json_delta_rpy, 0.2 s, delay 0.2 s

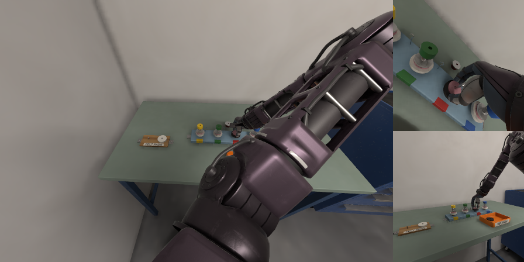R 131 -558 901, 1 0 -100, 48 -88 0, 30, tips 13 18 105, 20 60 105, 5 61 106, -9 33 53, -18 33 48. Base. Head -61 46. Camera 88 -74 1370, 34 -61 -72, -88 -48 0

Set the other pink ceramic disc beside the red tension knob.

{"arm": {"position": {"x": 1.1, "y": -0.2, "z": 15.2}, "grip": 0.17}}
